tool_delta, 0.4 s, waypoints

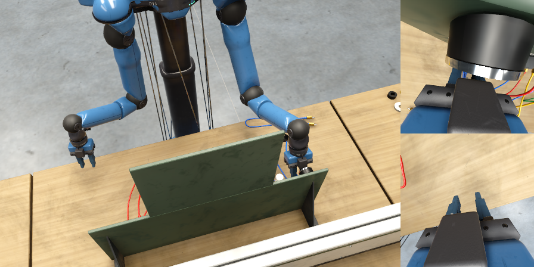R -562 1341 794, 1 97 -26, -100 0 -7, 37. L 310 1286 676, 9 93 -35, -97 0 -25, 26. Base. Camera 1473, -5 82 57, 100 6 0

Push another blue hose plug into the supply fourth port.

R500500500 L467498457500499499500 B500500500
